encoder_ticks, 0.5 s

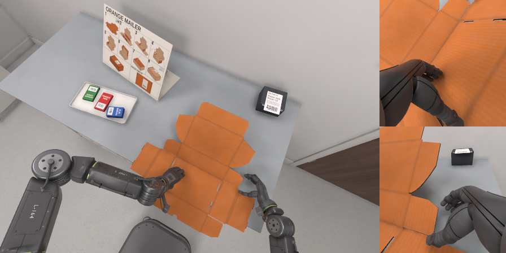R joints 42 48 -50 81 91 -35 21, 606 -204 36, 0 71 -70, 100 0 0, 60, tips 12 3 105, 18 76 105, 3 75 105, -11 76 102, -22 74 92. L joints 78 38 -103 115 40 -62 72, 475 64 18, -6 2 -100, -94 34 6, 81, tips 13 11 103, 18 -89 104, 3 -90 105, -11 -90 102, -24 -88 86. Torso joints 680. Base. Camera 419 -19 851, 35 16 -92, 47 -88 2
2523,2596,1483,2965,3086,1644,2289,60,12,3,105,18,76,105,3,75,105,-11,76,102,-22,74,92,2938,2480,874,3354,2500,1344,2870,81,13,11,103,18,-89,104,3,-90,105,-11,-90,102,-24,-88,86,680,0,0,2048

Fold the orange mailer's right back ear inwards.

2473,2699,1460,3197,2919,1687,2538,60,12,3,105,18,75,104,3,76,106,-10,76,102,-23,77,90,2936,2473,869,3338,2522,1352,2855,81,13,10,103,18,-89,104,6,-89,106,-11,-90,102,-24,-88,86,679,0,0,2048
